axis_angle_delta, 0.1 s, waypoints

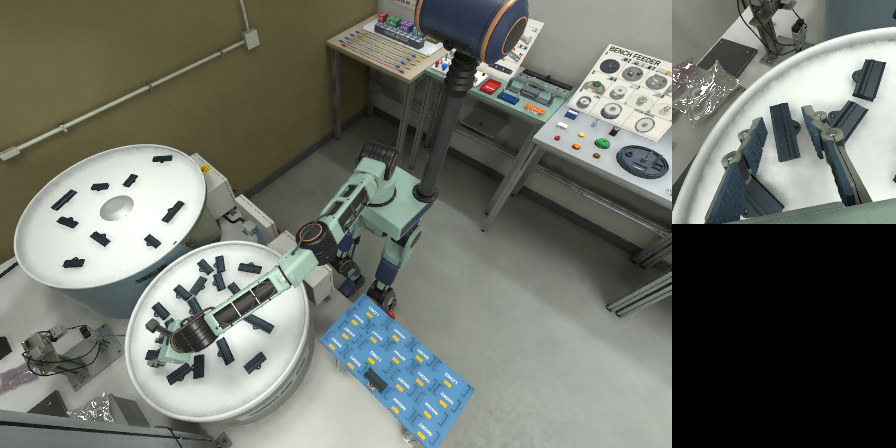R 860 -109 38, 47 -53 -71, -74 -67 0, 49. Base. Camera 657 446 1011, -40 -41 -82, -70 72 -3

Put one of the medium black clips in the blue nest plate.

position: 0.0 0.0 -1.0; rotation: -0.71 0.46 0.53 0.3
base: 0.1 -0.1 0.0
